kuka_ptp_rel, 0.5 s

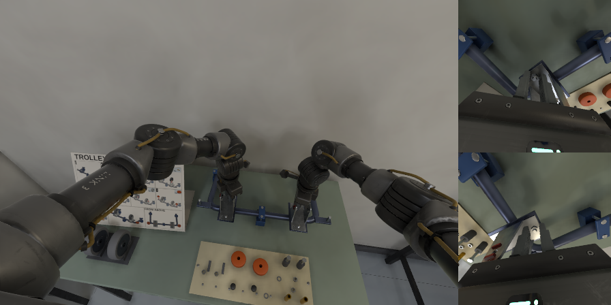R joints 60 15 -75 51 -76 -26 42, 578 -188 83, 0 0 -100, 97 -23 0, 20. L joints 71 -1 -110 48 -63 -2 -90, 576 80 82, 1 0 -100, -78 -62 -1, 20. Torso joints 926. Base. Camera 130 12 816, 68 10 -73, 15 -99 0

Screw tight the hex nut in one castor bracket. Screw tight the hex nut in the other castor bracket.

R: PTP_REL {A1 5.74, A2 -0.06, A3 -16.27, A4 2.76, A5 5.83, A6 11.47, A7 -54.28}
L: PTP_REL {A1 -5.21, A2 1.02, A3 16.90, A4 -4.26, A5 -6.40, A6 -12.50, A7 51.88}
L: GRIP(20.6)
